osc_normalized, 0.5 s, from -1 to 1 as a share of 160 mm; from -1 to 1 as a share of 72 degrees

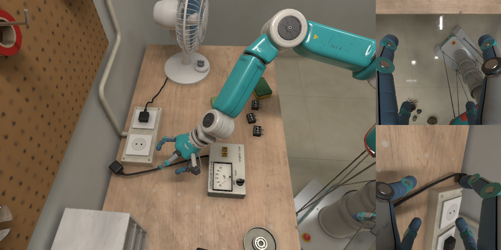R 606 -560 104, 61 -34 -72, 3 -89 46, 79, tips 0 -46 123, 46 0 123, 0 46 123, -46 0 123. L 416 -49 257, 0 0 -100, 0 -100 0, 126, tips 0 73 123, 73 0 123, 0 -73 123, -73 0 123. Camera 753 -241 814, -32 -45 -83, -77 64 -4

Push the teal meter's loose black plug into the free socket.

[0.022, -0.007, -0.035, -0.018, 0.001, 0.020, -0.26, 0.000, 0.000, 0.000, 0.000, 0.000, 0.000, 0.000, 0.000, 0.000, 0.000, 0.000, 0.000, 0.002, 0.000, 0.002, 0.000, 0.000, 0.000, -1.00, 0.000, 0.000, 0.000, 0.000, 0.000, 0.000, 0.000, 0.000, 0.000, 0.000, 0.000, 0.000]
